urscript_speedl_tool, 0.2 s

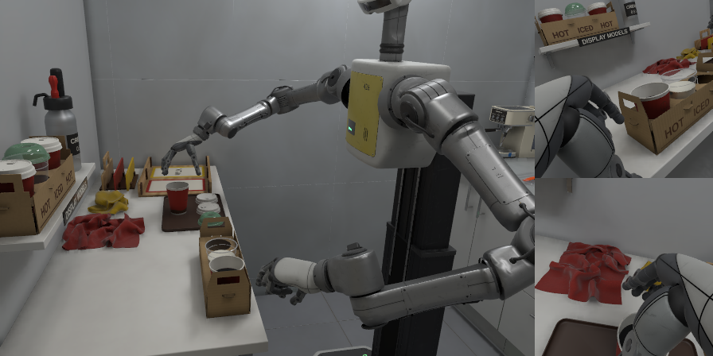R -305 471 1474, 0 93 -37, -100 1 2, 104, tips 9 -11 133, 25 112 135, 6 112 136, -12 113 132. L 36 542 827, -27 85 46, 92 37 -15, 47, tips 12 -8 134, 16 -94 136, 6 -47 81, -11 -36 72. Base. Camera 1505, 1 31 95, 100 -2 0

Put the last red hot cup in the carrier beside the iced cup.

speedl(in_tool([-0.166, 0.075, -0.031, -0.02, -0.10, 0.05]), a=5) # right
rq_move(0) # right
set_thumb([0.000, 0.000, 0.000]) # right
set_index([0.000, 0.000, 0.000]) # right
set_middle([0.000, 0.000, 0.000]) # right
set_ring([0.000, 0.000, 0.000]) # right
speedl(in_tool([0.001, -0.001, 0.001, 0.00, 0.00, 0.00]), a=5) # left
rq_move(140) # left
set_thumb([0.000, 0.000, 0.000]) # left
set_index([0.000, 0.000, 0.000]) # left
set_middle([0.000, 0.000, 0.000]) # left
set_ring([0.000, 0.000, 0.000]) # left
set_base([0.000, 0.000, 0.00])
